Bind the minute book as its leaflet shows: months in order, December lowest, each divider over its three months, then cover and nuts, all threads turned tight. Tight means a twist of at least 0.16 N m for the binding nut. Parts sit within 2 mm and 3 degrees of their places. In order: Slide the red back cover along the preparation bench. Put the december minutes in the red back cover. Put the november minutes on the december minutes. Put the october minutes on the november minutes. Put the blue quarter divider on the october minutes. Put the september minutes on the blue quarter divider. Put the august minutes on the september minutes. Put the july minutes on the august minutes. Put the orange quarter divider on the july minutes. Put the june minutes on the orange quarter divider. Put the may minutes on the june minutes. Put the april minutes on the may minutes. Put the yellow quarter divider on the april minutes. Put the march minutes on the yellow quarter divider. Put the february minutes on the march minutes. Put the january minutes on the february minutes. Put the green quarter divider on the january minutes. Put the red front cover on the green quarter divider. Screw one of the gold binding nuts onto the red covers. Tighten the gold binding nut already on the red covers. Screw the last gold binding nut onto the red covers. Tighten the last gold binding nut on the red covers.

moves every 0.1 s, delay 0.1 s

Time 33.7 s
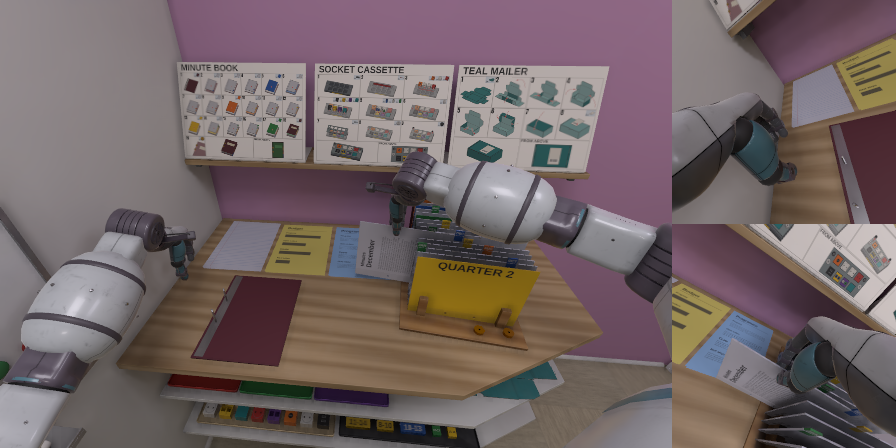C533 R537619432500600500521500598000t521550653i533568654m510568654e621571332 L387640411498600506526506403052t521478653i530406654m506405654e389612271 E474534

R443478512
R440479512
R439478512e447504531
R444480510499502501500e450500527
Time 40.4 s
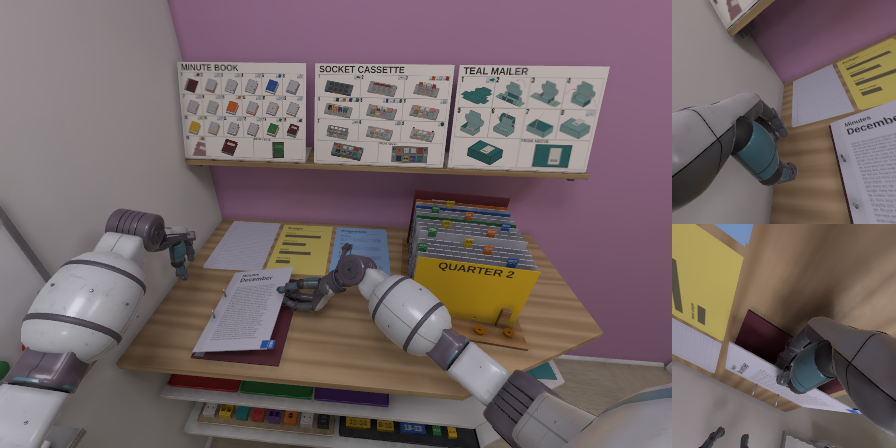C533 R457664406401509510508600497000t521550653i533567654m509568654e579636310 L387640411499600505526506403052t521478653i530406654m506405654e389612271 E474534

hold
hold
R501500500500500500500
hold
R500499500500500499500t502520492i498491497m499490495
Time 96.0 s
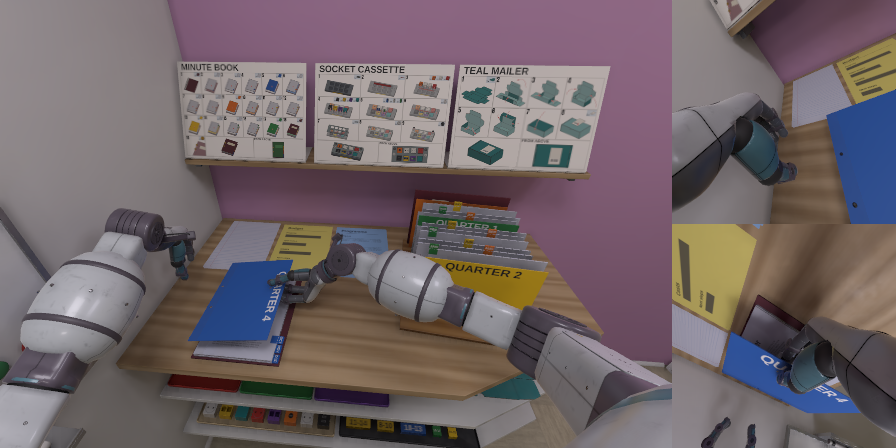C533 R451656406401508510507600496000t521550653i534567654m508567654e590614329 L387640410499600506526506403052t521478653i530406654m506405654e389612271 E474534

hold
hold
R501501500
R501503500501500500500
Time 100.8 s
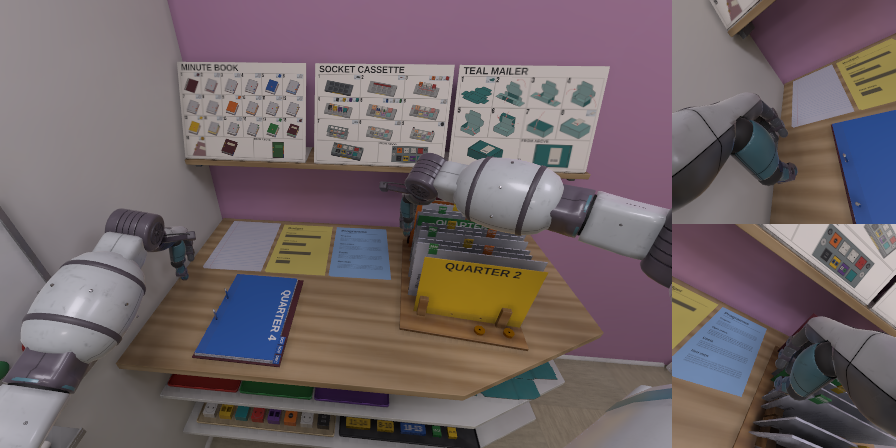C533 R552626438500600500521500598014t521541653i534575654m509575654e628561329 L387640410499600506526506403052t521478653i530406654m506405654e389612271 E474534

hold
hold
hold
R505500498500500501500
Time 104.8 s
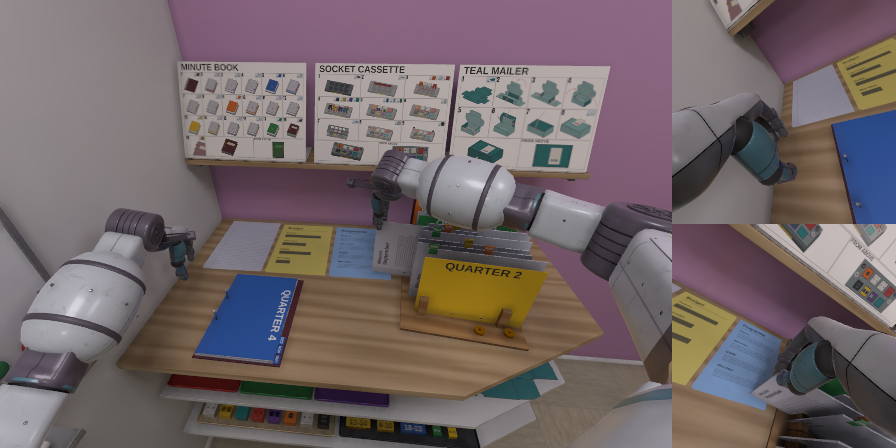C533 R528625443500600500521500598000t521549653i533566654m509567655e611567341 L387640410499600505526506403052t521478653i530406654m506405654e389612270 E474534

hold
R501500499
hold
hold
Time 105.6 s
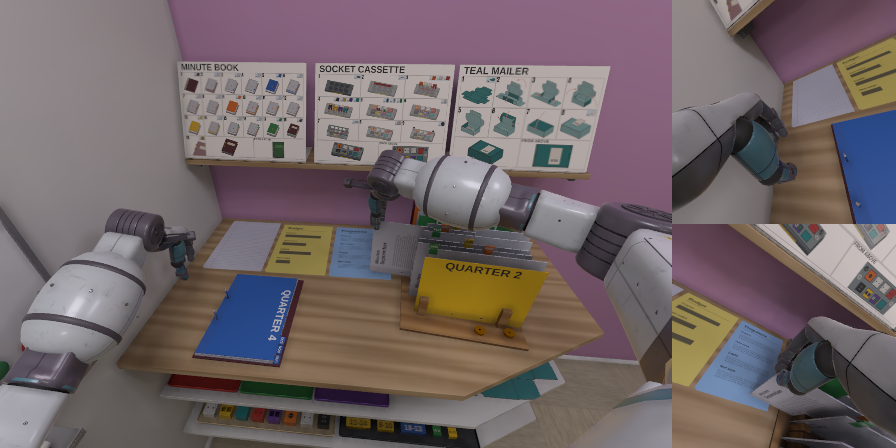C533 R528626443500600500521500598000t521549653i533566654m509567655e611568341 L387640410499600506526506403052t521478653i530406654m506405654e389612270 E474534

R501500500
hold
Rt501513496i499495498m499492497
R500501500t500501500i500499500m500499500
R500502500t500499500i500501500m500501500
hold
Rt500500499i500501499m500501499
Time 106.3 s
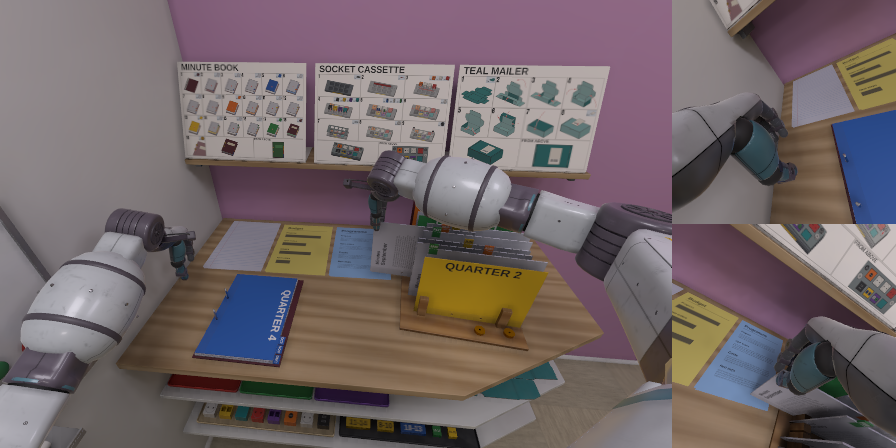C533 R528626443500600500521500598001t521547653i533567654m509569655e611568341 L387640410499600506526506403052t521478653i530406654m506405654e389612271 E474534

Ri500501500m500501500
R500499500t500496500i500505500m500505500
R500498500t500493500i500508501m500508500
R507498499m500506500
R520499496t500497501i500503501
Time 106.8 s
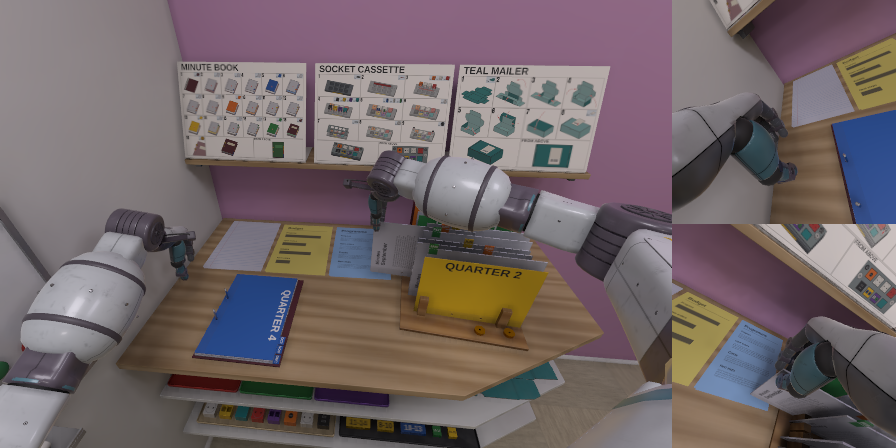C533 R529626443500600500521500598013t521541653i533575654m509576655e612567341 L387640410499600506526506403052t521478653i530406654m506405654e389612270 E474534

R534500493499500500500e525489485
R545499491m500499500
R546498491
R540499492
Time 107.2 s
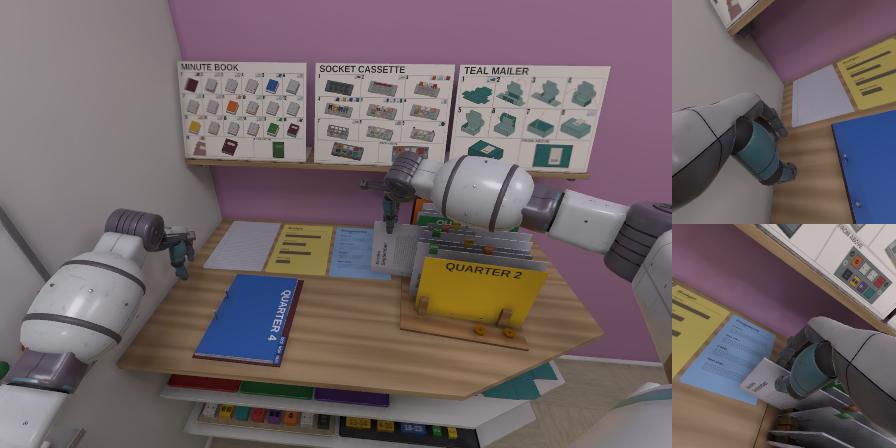C533 R543626440500600500521500598014t521541654i533575655m509576655e623563333 L387640410499600506526506403052t521478653i530406654m506405654e389612270 E474534

R526500495
R512500498
hold
hold
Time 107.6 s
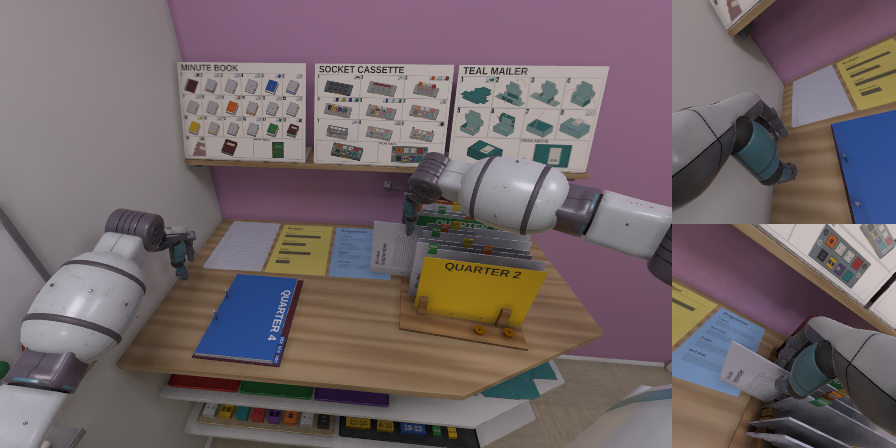C533 R553625438500600500521501598014t521541654i533575655m509575655e628561329 L387640410499600506526506403052t521478653i530406654m506405654e389612270 E474534

hold
hold
hold
R501500500
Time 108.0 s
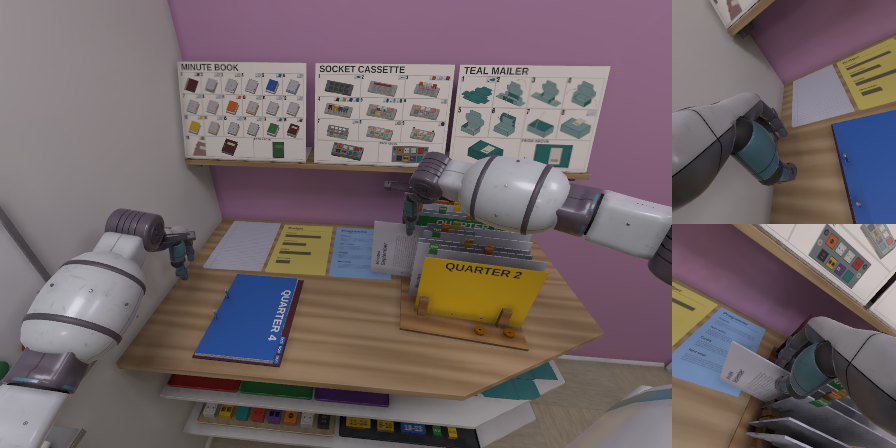C533 R553625438500600499521501598014t521541654i533575655m509575655e628561329 L387640410499600506526506403052t521478653i530406654m506405654e389612271 E474534

hold
hold
hold
Rt500505500i500496500m500496500
Rt500507500i500494500m500495500
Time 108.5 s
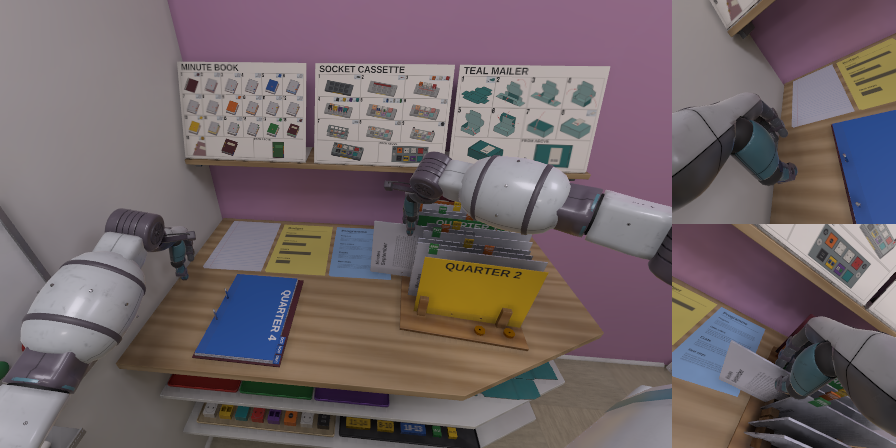C533 R553625438500600499521501598012t521541654i533574655m509574655e628561329 L387640410499600506526506403052t521478653i530406654m506405654e389612270 E474534

Ri500494500m500494500
Rt500506500i500494500m500494500
Rt500505500i500494500m500494500
Rt501507497i500497498m500498498
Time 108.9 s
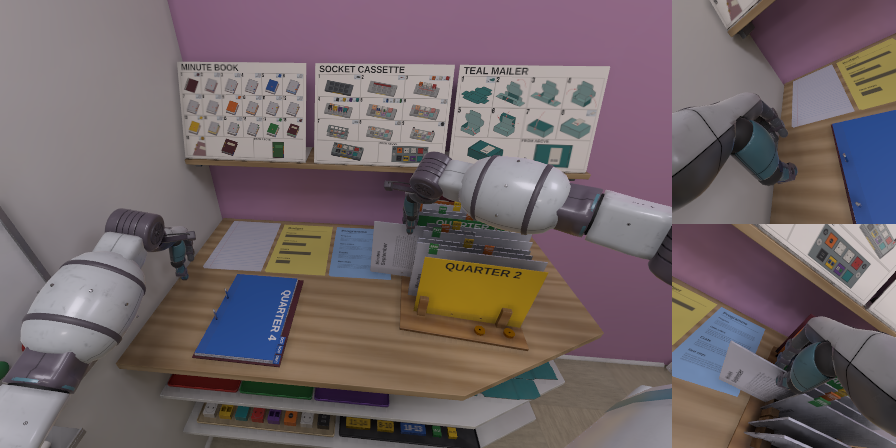C533 R553625438500600499521501598000t521547654i534568656m509568655e628561329 L387640410499600506526506403052t521478653i530406654m506405654e389612271 E474534

R500500500t502517493i498493496m499494495
Rt503527488i497489494m499490493
Rt503527489i497487495m499488494
hold
hold
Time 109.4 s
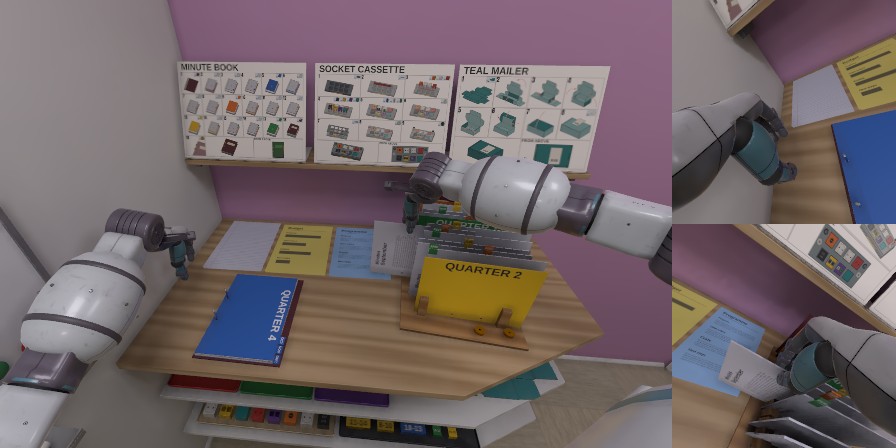C533 R553625438500600499521501598000t521550653i534567655m509568654e628561329 L387640410499600506526506403052t521478653i530406654m506405654e389612270 E474534

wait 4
R499499500
hold
hold
hold
R493494502
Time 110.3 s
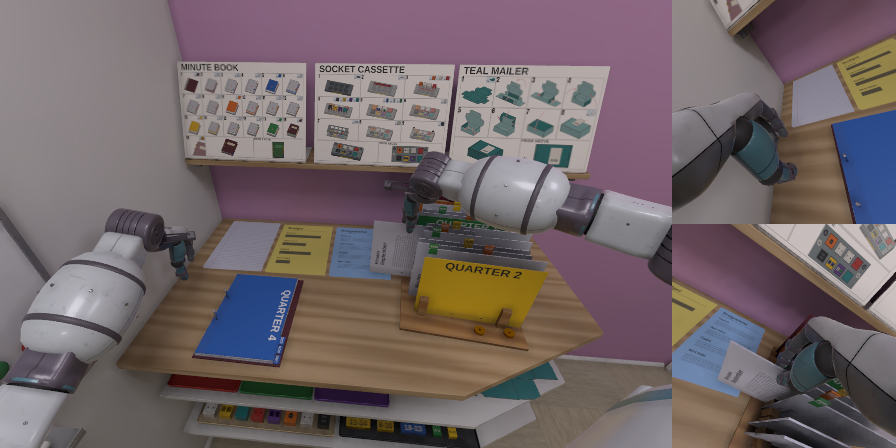C533 R553625438500600499521501598000t521550653i534567655m509568654e628561329 L387640410499600505526506403052t521478653i530406654m506405654e389612270 E474534

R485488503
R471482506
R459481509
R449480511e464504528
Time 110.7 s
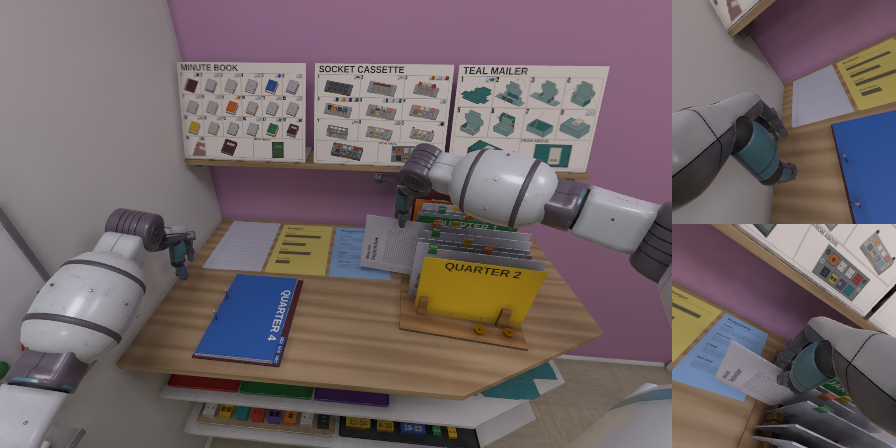C533 R542619441499600499521501598000t521550653i534567655m509568654e621563335 L387640411498600506526506403052t521478653i530406654m506405654e389612271 E474534

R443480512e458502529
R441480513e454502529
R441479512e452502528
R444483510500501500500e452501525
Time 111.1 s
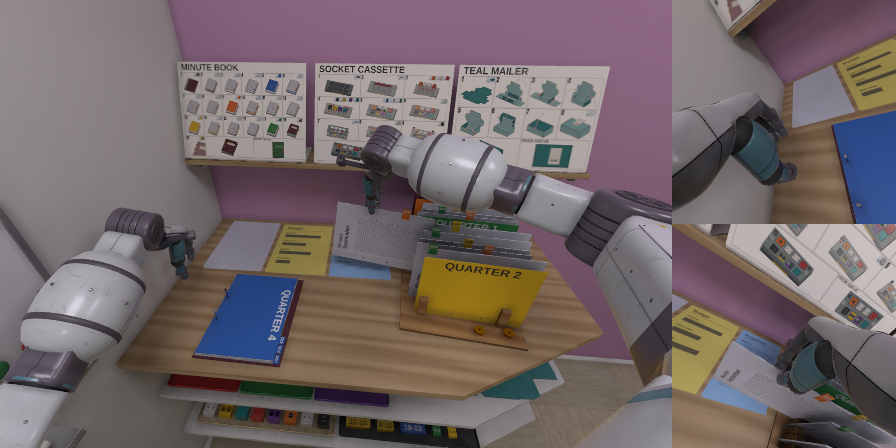C533 R518611446500600499521501598000t521550653i534567655m509568654e602564347 L387640411499600506526506403052t521478653i530406654m506405654e389612271 E474534

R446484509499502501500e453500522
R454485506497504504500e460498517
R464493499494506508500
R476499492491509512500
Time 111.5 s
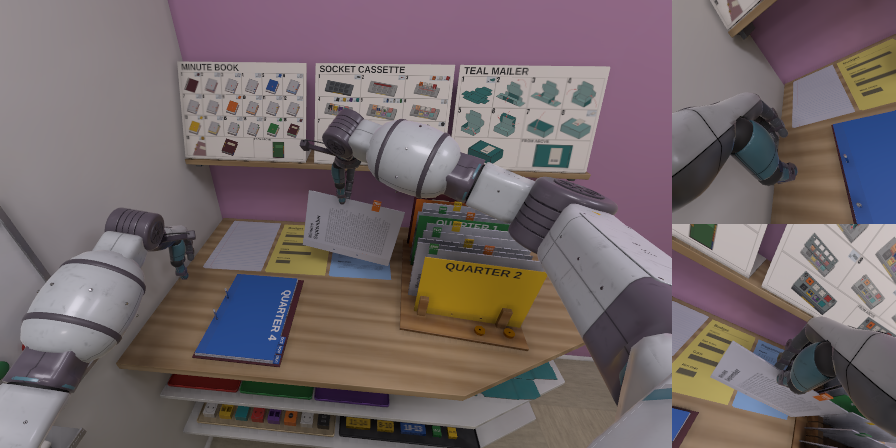C533 R498606448493600494526508596000t521550653i534567655m509568654e586564354 L387641410499600505526505403052t521478653i530406654m506406654e389612270 E474534

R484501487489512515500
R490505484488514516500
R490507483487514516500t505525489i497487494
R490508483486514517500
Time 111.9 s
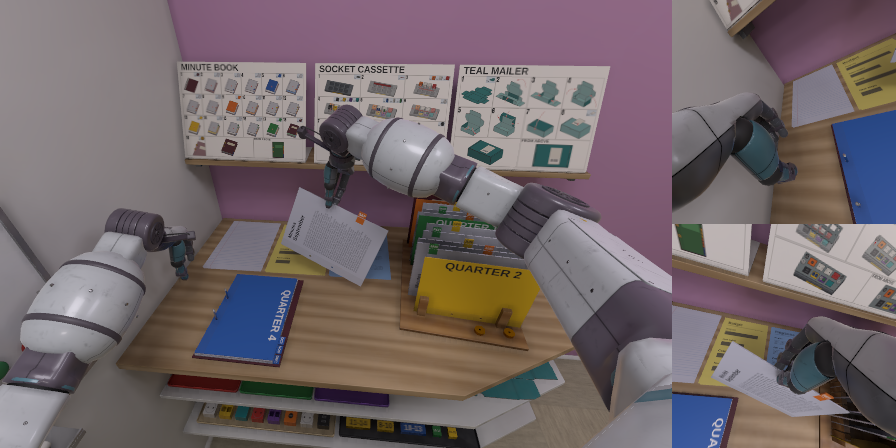C533 R491607441469593481540531586000t521550653i534567655m509568654e584568354 L387640410499600505526506403052t521478653i530406654m506406654e389612270 E474534

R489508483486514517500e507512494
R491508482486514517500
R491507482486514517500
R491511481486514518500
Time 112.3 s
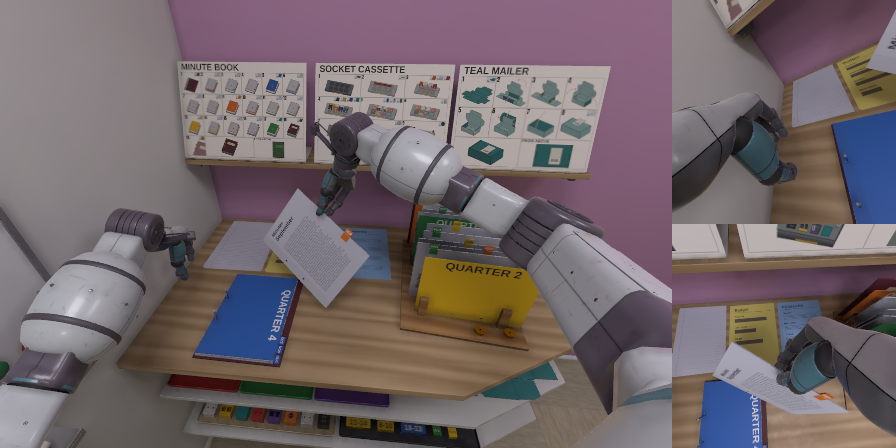C533 R485610433443578474545557569000t521550653i533567654m509568654e587574351 L387640410499600506526506403052t521478653i530406654m506406654e389612270 E474534

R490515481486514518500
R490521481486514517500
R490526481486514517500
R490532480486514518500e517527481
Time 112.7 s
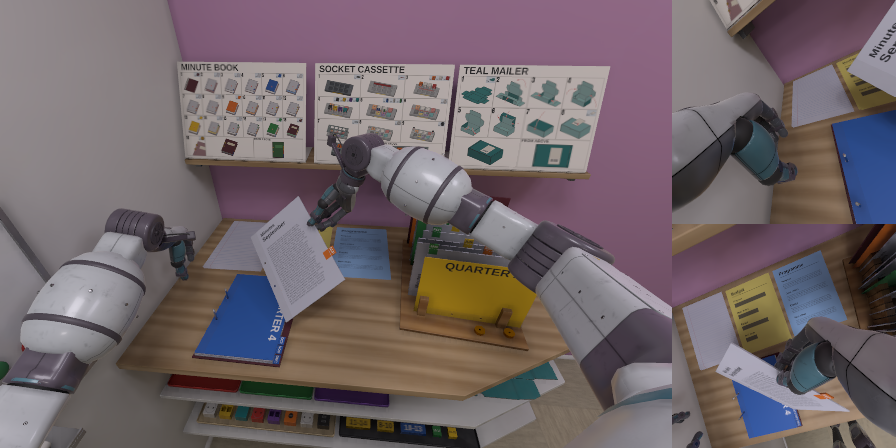C533 R480617425421555475541579546000t521550653i533567654m509568654e592584345 L387640410499600506526506403052t521478653i530406654m506406654e389612270 E474534

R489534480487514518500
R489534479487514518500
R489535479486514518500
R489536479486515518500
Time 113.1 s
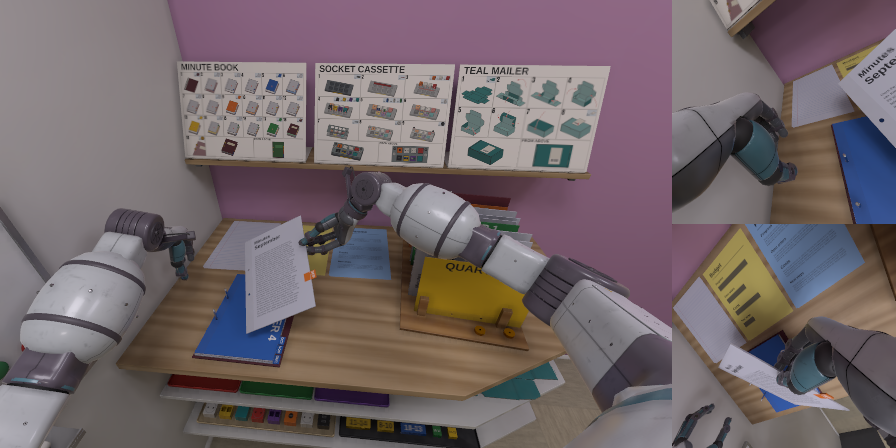C533 R474630417406529485526594522000t521549653i533567654m509568654e598597336 L387640410499600506526506403052t521478653i530406654m506406654e389612270 E474534

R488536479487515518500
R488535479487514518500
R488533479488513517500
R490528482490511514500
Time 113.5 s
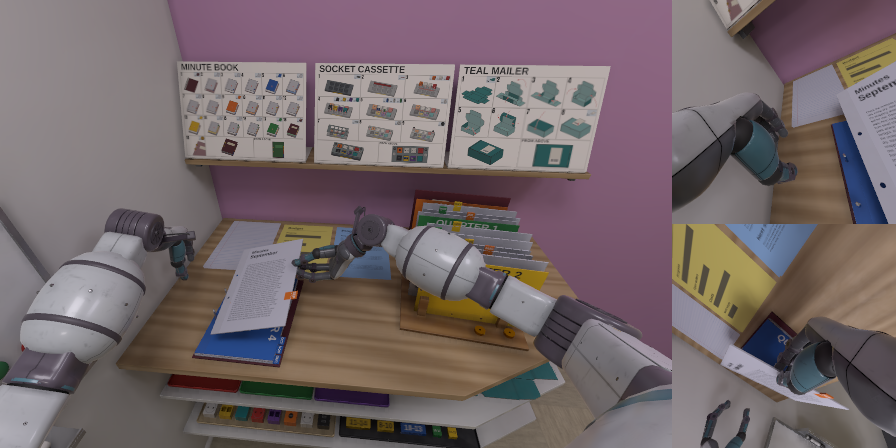C533 R468645408400502504502600498000t521549653i533567654m509568654e601610325 L387640410499600506526506403052t521478653i530406654m506406654e389612270 E474534

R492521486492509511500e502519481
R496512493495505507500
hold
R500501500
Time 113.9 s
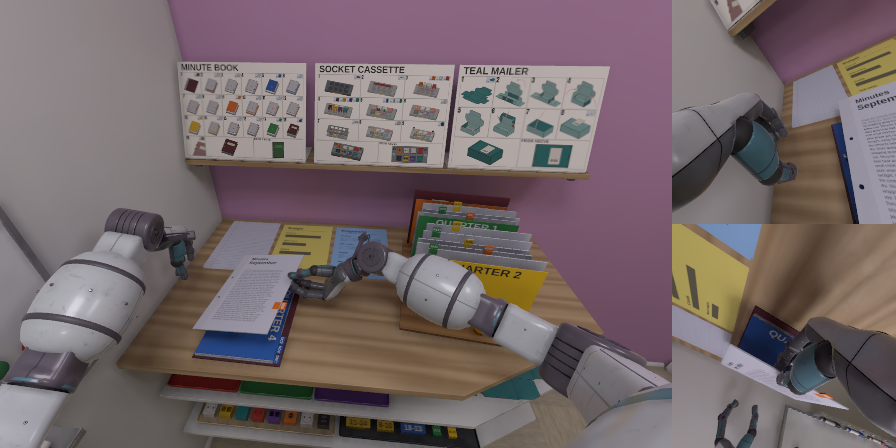C533 R466649406401495511494600492000t521549653i533566654m509568654e602616320 L387640411499600506526506403052t521478653i530406654m506406654e389612271 E474534

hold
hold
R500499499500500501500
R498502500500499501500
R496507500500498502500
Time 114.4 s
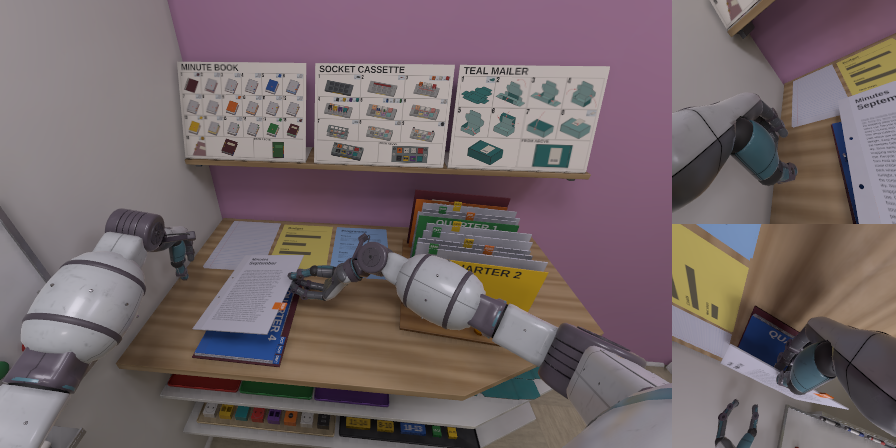C533 R466650406401494511494600492000t521549653i533566654m509568654e601616320 L387640410499600506526506403052t521478653i530406654m506406654e389612271 E474534

R493511501501496503500
R492513501501495504500
R491512501501495504500
R492512501501496504500
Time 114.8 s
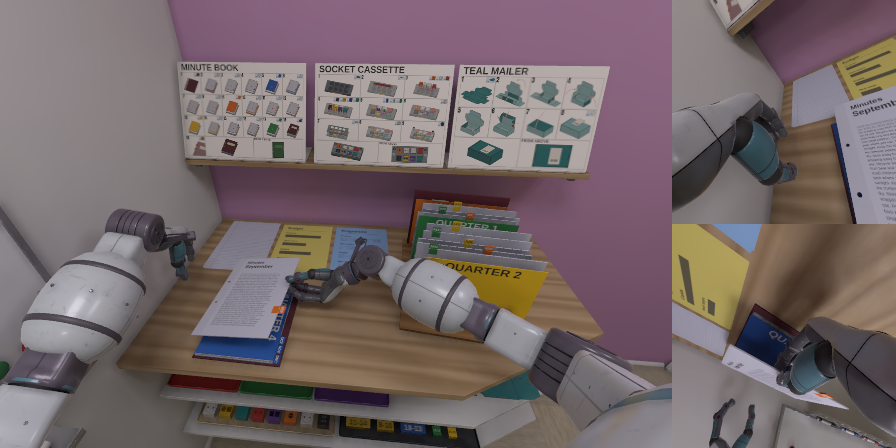C533 R463655406401490504490599493000t521549653i533566654m509568654e595620319 L387640410499600505526506403052t521478653i530406654m506406654e389612270 E474534

R494508500
R497504500500499501500
hold
Rt505527489i498489496m498488494
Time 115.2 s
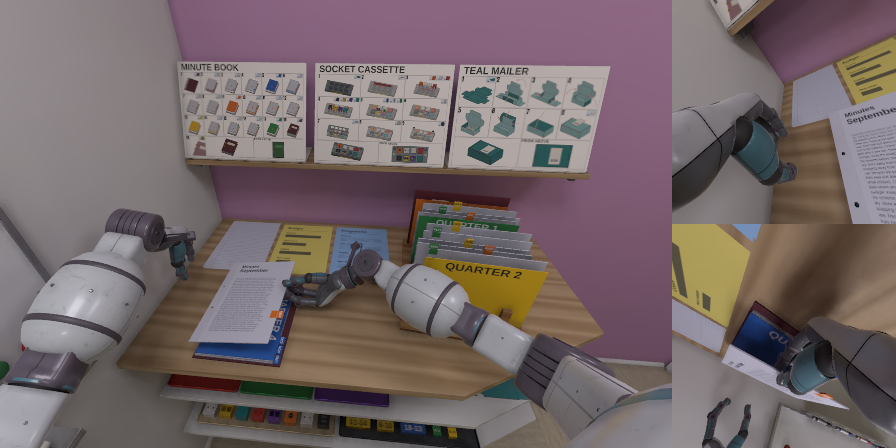C533 R461657406401488501488599493000t521549653i533566654m509568654e592622319 L387640411499600506526506403052t521478653i530406654m506406654e389612271 E474534

hold
R501501500
R501502500
R501504500
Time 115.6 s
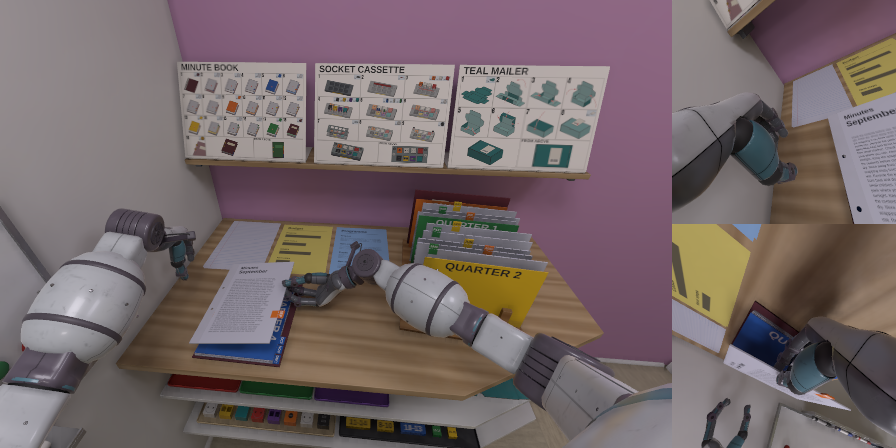C533 R462657406401488501488599493000t521549653i534566654m508568654e592622319 L387640410499600505526506403052t521478653i530406654m506406654e389612270 E474534

R500505500500500501500
R500506501
R500507500
R501507500499500499500
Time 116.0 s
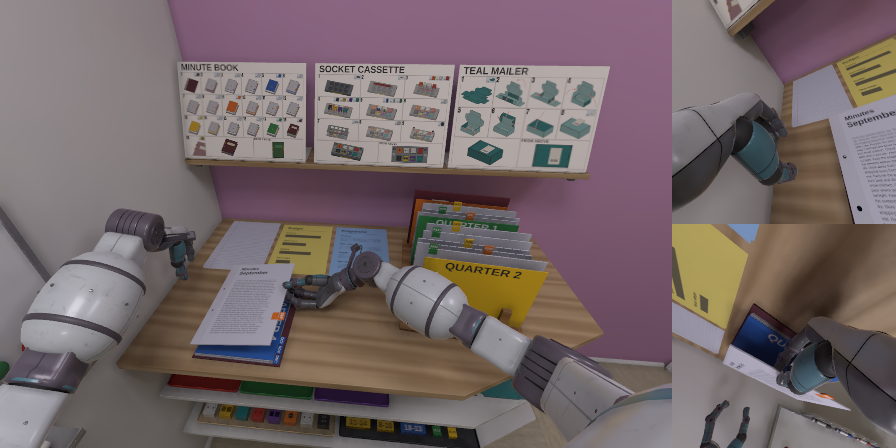C533 R462660406401487501487599494000t521549653i534566654m508568654e591624319 L387640410499600505526506403052t521478653i530406654m506406654e389612271 E474534

R500507500499500497500
R499504501500500495500
R498503500499500494500
R499502500499500493500
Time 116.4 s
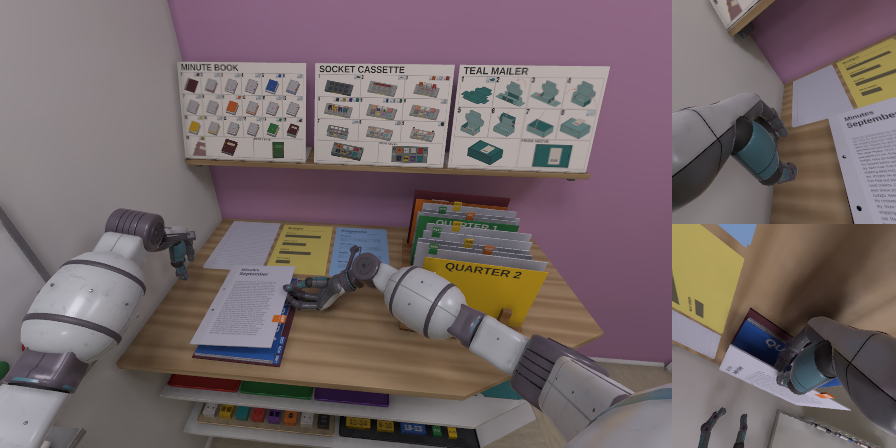C533 R461662406400493501493599493000t521549653i534566654m508568654e591622320 L387640410499600506526506403052t521478653i530406654m506406654e389612271 E474534

R499502500499500494500
R499502500500500496500
R499501500500500498500
hold
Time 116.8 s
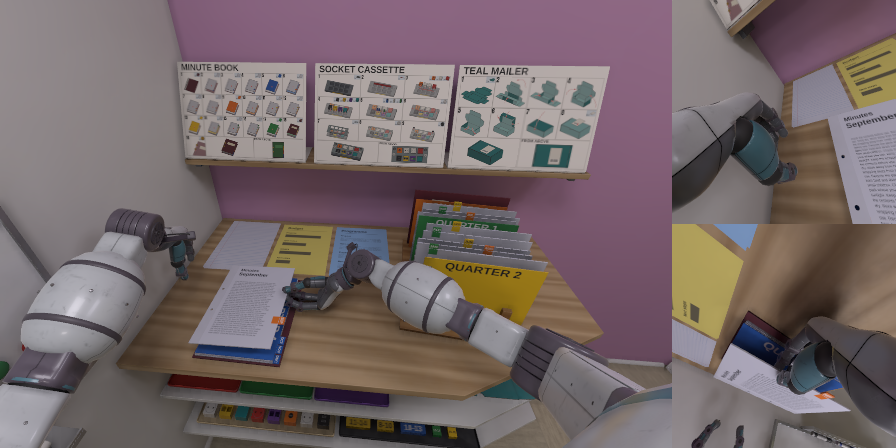C533 R461664406400500501500600492000t521550653i534567654m508568654e591620322 L387640410499600505526506403052t521478653i530406654m506406654e389612271 E474534

Ri497488495
hold
hold
R500494500500500504500
R500488500500500507500
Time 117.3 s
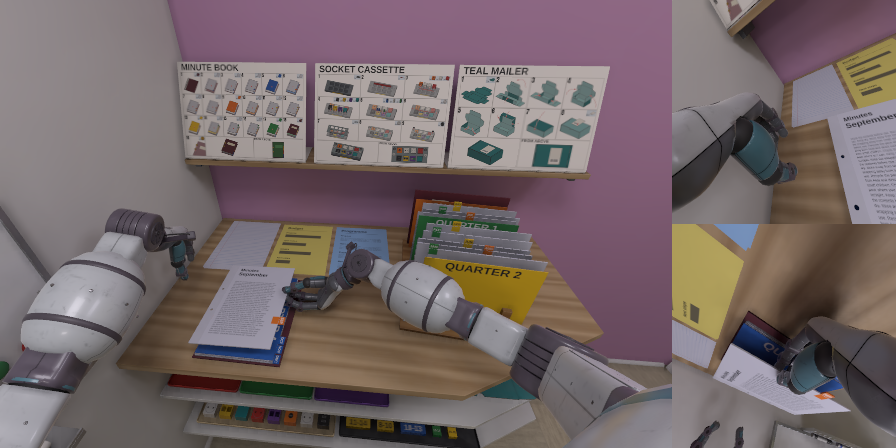C533 R461662406400497501497600492000t521550653i533567654m508568654e591620322 L387640410499600506526506403052t521478653i530406654m506406654e389612270 E474534

R501486499500500509500
R501486500501500509500
R501492499
hold
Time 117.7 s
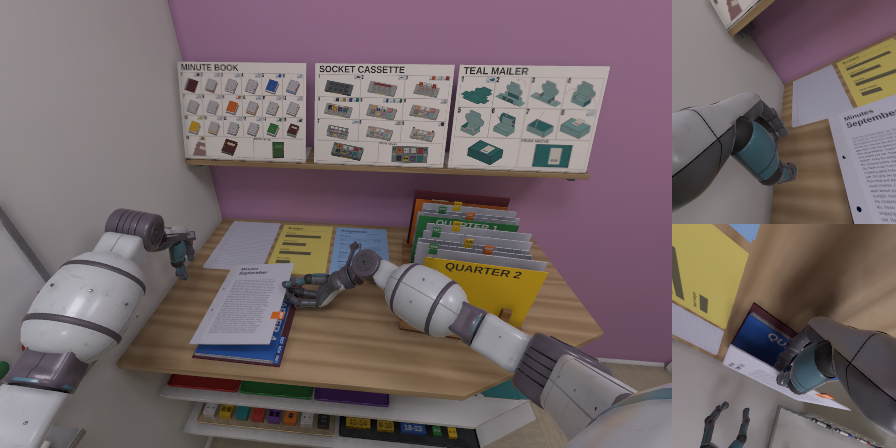C533 R461657406401488501488599493000t521549653i533567654m508568654e592622319 L387640410499600506526506403052t521478653i530406654m506406654e389612271 E474534

hold
R500500501
R500499500500501502500
hold
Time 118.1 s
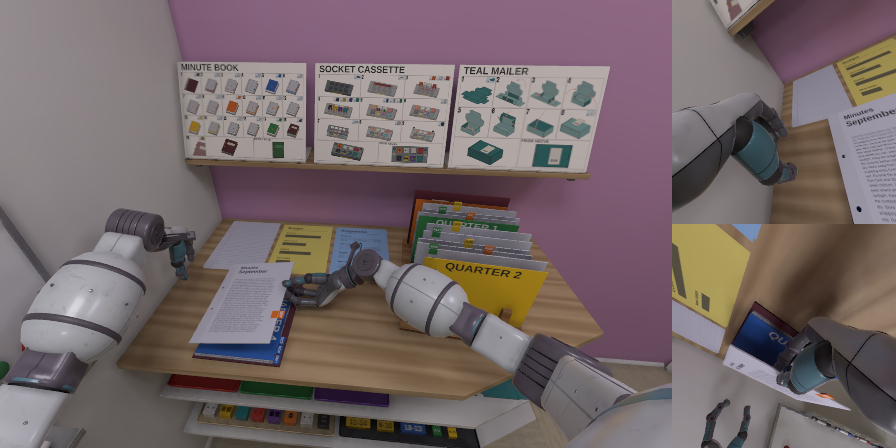C533 R461657406401487502487599493000t521549653i533567654m508568654e592623319 L387640410499600506526506403052t521478653i530406654m506406654e389612270 E474534

R501500500500502501500
hold
hold
hold
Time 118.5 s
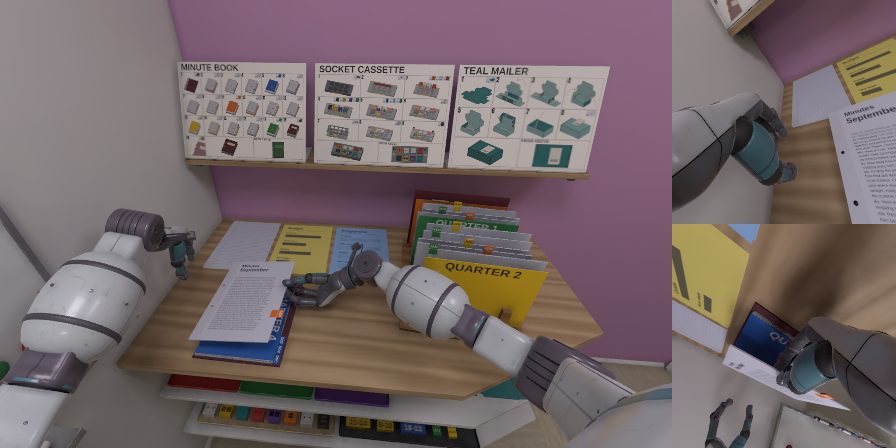C533 R462657406401487503487599494000t521549653i533567654m508568654e593623318 L387640410499600506526506403052t521478653i530406654m506406654e389612271 E474534

R500501500
R500503500501501500500
R500505499
R501505499
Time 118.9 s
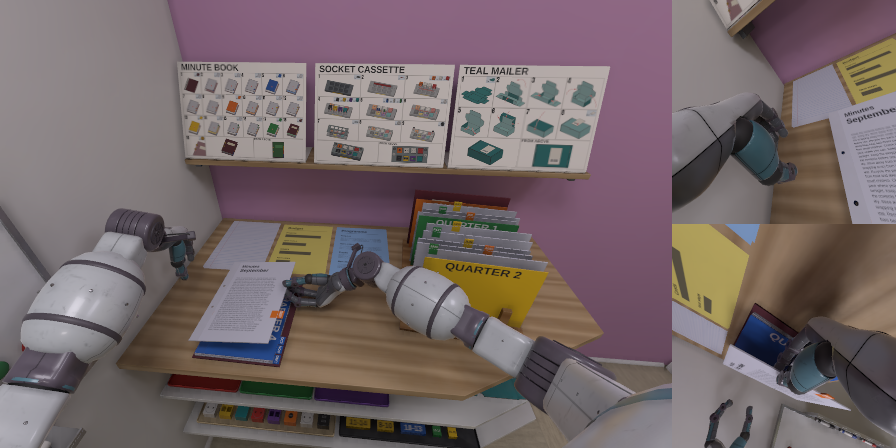C533 R462658406401487504487599495000t521549653i533567654m508568654e593623318 L387640410499600505526506403052t521478653i530406654m506406654e389612270 E474534

R501507500
R500508500500500500500
R499507500500500498500
R499504500500500496500
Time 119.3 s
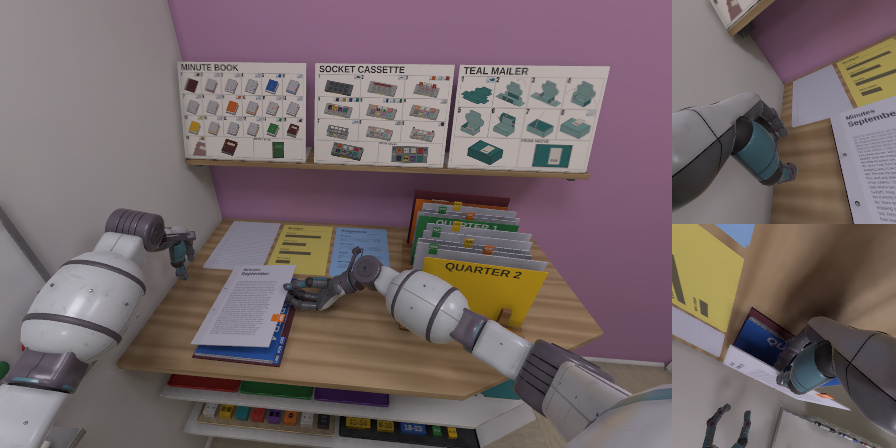C533 R462662406401490504489599495000t521549653i533567654m508568654e592624318 L387640410499600505526506403052t521478653i530406654m506406654e389612270 E474534

R499502500499500494500e503489510
R499503499499500494500
R499502500499500494500
R498502500499500495500
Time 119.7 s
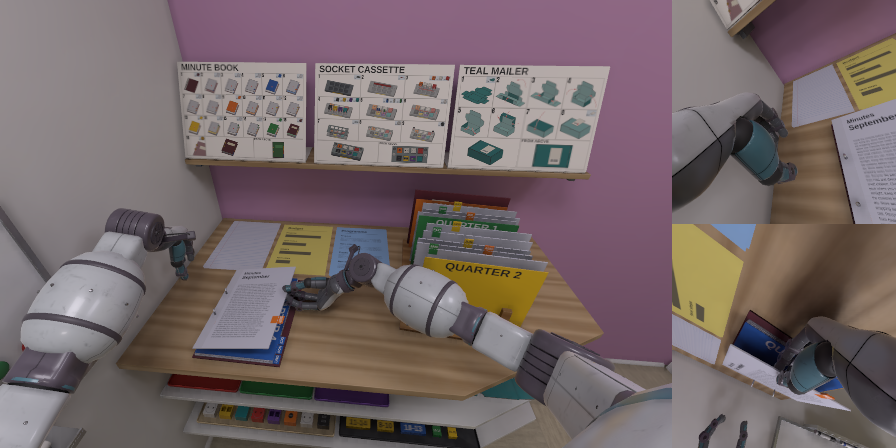C533 R461663406400498504497600494000t521549653i533567654m508568654e593620321 L387640410499600505526506403052t521478653i530406654m506406654e389612271 E474534

hold
R500501500
hold
hold
R500499500500500495500t504520492i498490496m500492496
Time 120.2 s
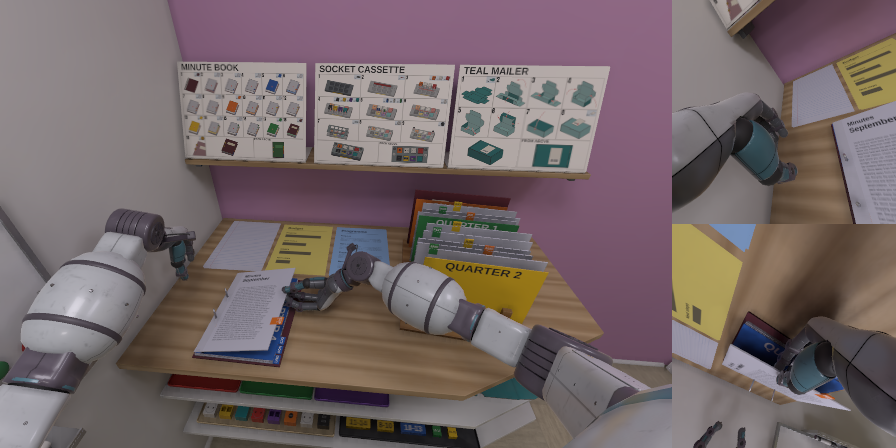C533 R461664406400500504500600494000t521549653i533567654m508568654e593619322 L387640410499600505526506403052t521478653i530406654m506406654e389612270 E474534

R499498500499500490500t501507498i499497499m500497499
R498497500498499486500t500499500i500501500m499500500
R498500499498499483500m499501500
R497501500498500481500i500501500m500501500
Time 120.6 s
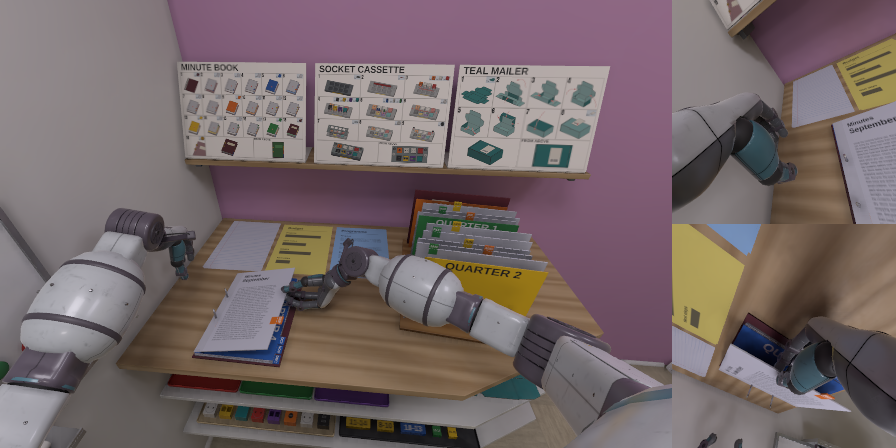C533 R461664406401515503515599492000t521547653i533568654m508569654e592613328 L387640411499600506526506403052t521478653i530406654m506406654e389612271 E474534

R497501500498500481500t500499500i500501500m500501500
R498500499498500482500t500497500i500503500m500503500
R502500499498500483500t500493500i500507500m500507500
R509498498499499486500m501507500
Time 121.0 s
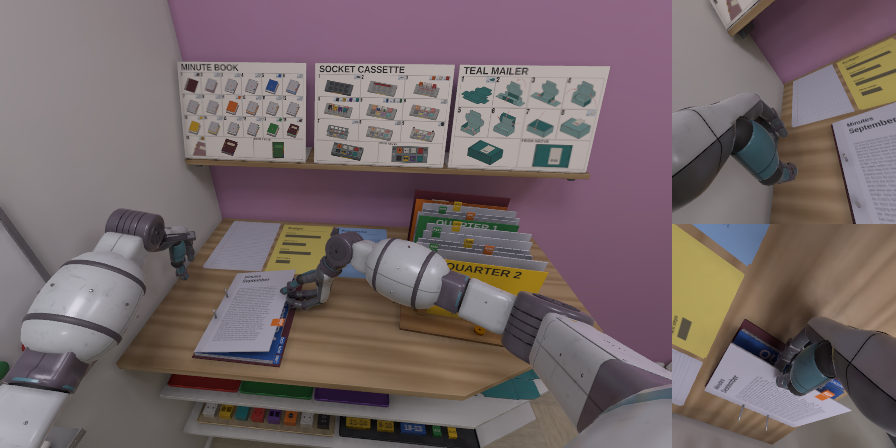C533 R461665406410543503542590489008t521544653i533571654m508573654e587607335 L387640410499600505526506403052t521478653i530406654m506406654e389612270 E474534

R516495498501496490500t501496500i500504500m501506500
R525491498503492491500m501502500
R531487500506489491500m500499500
R535481503509485490500m500497500
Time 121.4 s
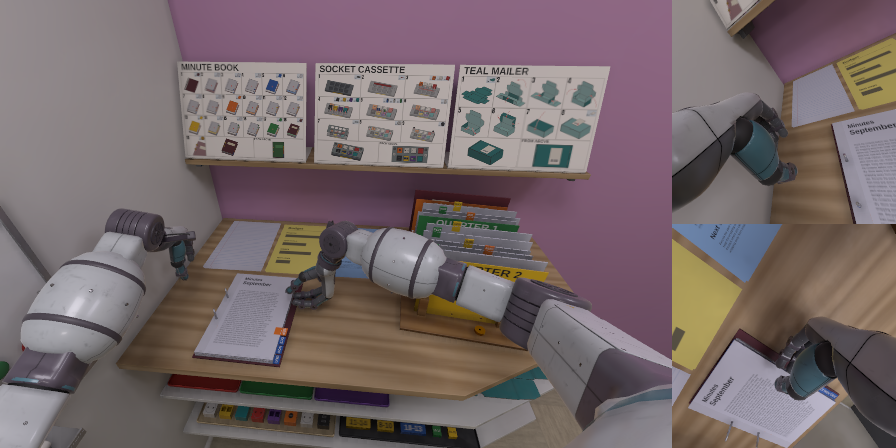C533 R471662405417555497555583498016t521541653i534575654m509578654e591601337 L387640410499600506526506403052t521478653i530406654m506406654e389612270 E474534

R537479505510481488500e520472506
R538476508511479486500
R538476510511479486500
R538478509511479486500
